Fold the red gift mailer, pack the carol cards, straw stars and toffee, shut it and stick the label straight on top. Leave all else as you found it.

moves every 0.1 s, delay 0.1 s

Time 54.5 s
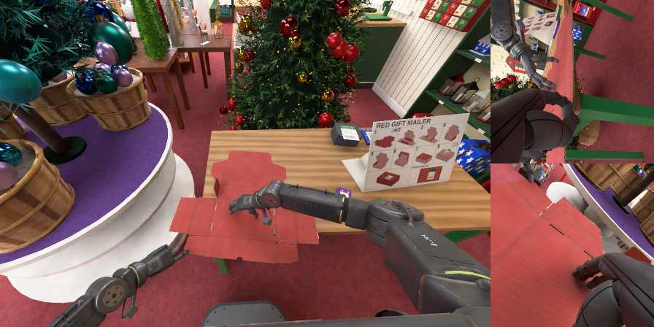C549 R498668330499600501403498525081t511491602i518589604m505594604r490590602l476587586e581599290 L437668293491585552409515460000t527434579i524406601m504466554r491468549l481468546e394599202 E497549

Rm497491502
Rm497490502
Rm497489503 Li501503501
hold
Rm497488503 Li501503502
Rm497487503
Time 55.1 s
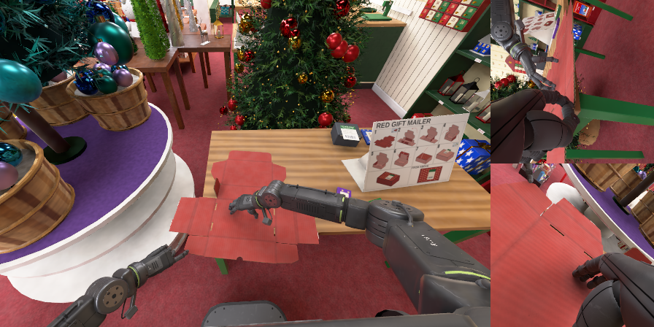C549 R498668330498600501403498525081t511491602i518589604m504593604r490590602l476587586e581599290 L437668293491585552409515460000t527434579i525408602m504466554r491468549l481468546e394600201 E497549

hold
Rm497486503
hold
Rm497485502 Li500502500
Rm497484502
hold
Rt506502500m498484502
Li500501501
Rt506503501m499484503
Rt506503501 Li499501500
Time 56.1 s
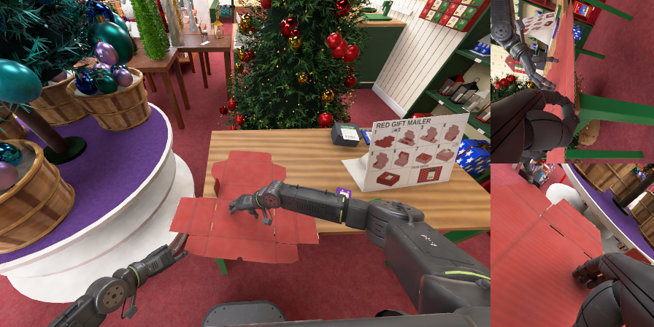C549 R498668330497600502403497524081t511490602i518589604m502591605r490590602l476587586e581599290 L437668293491585552409515460000t527434579i525409602m504466554r491468549l481468546e394600201 E497549

hold
Rm499484502
Rm499483502
hold
Li500500501
Rm500482502
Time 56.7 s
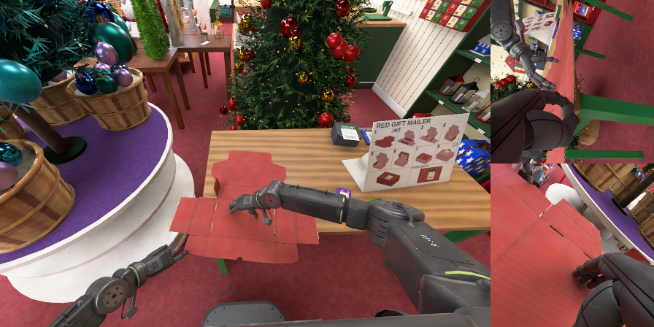C549 R498668330497600502403497525081t511490602i518589604m503591605r490590602l476587586e582599290 L437668293491585552409515460000t527434579i524408602m504466554r491468549l481468546e394600201 E497549

hold
Li501500500
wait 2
Rm499481502
Li501499499
hold
Rm500481502 Li501500499
hold
Rt506503501m500480502
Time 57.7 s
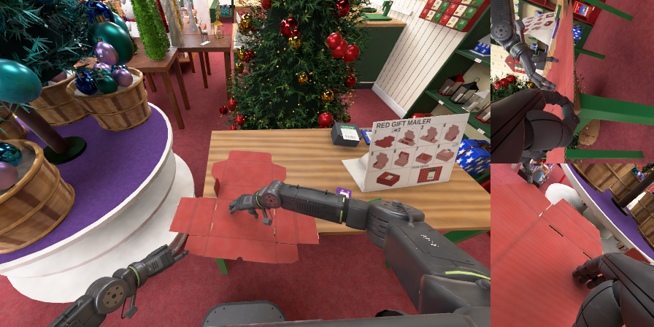C549 R498668330497600502403497525081t512490602i518589604m503590605r490590602l476587586e582599290 L437668293491585552409515460000t527434579i524408601m504466554r491468549l481468546e394600201 E497549

hold
hold
Rm499480501
Li500500501
hold
Li500501501
Rm500483502
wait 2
Rm500484502
hold
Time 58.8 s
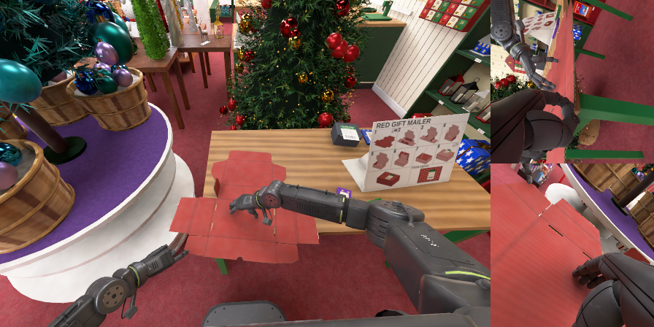C549 R498668330497600502403497525081t512490602i518589604m503588605r490590602l476587586e582599290 L437668293491585552409515460000t527434579i524408602m504466554r491468549l481468546e394600201 E497549

hold
hold
Rm500485502
Rm500485503
hold
Li500501500
Rm500486502
Rt505502500
Li501500500
Rt504502500
Rm500487502
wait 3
Rm500488502
hold
hold
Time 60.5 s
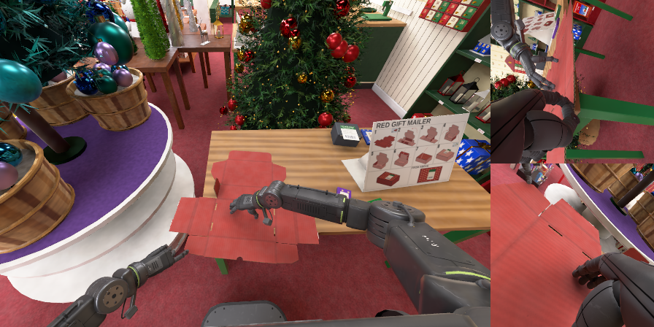C549 R498668330497600502403496525081t513491602i518589604m503589606r490590602l476587586e582599290 L437668293491585552409515460000t527434579i524408602m504466554r491468549l481468546e394600201 E497549

hold
Rm501489502 L502492498500502500500
L504485493500503499500
L507483486499504499500
Rm500489502 L513488482498504499500
L526497485499505497500
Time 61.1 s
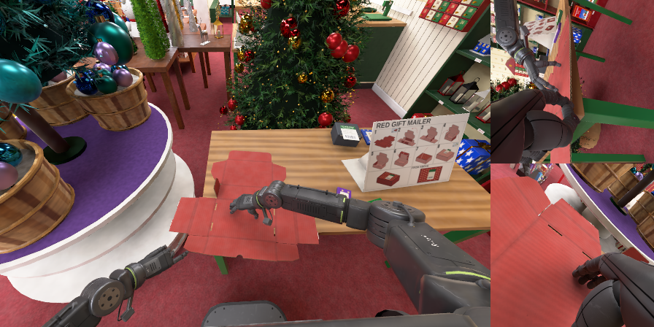C549 R498668330497600502403496525081t513491602i518589604m504589606r490590602l476587586e582599290 L438663289493585552408515463000t527434579i525408602m504466554r491468549l481468546e392595199 E497549

L538505491500505496500i499500500
Rm500490502 L547511496501505495500e523525499
L548512498501505495500e526527501
L535509499
